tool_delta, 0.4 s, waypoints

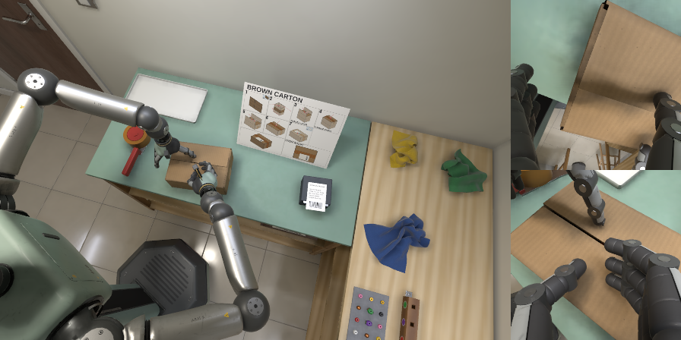R -222 1089 394, -33 64 70, 86 -9 50, 20, tips 0 -20 145, 23 18 146, 0 18 147, -23 18 147. L -330 1102 458, 1 100 -6, 99 0 15, 126, tips 0 76 145, 23 -74 146, 0 -74 147, -23 -74 146. Base. Camera 1224, 0 94 35, 100 0 0

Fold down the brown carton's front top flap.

R511501474501499502522t500488500i500512500m500513500r500524501 L506500459502500500500t500497502i500500500m500500500r500500500 B500500500
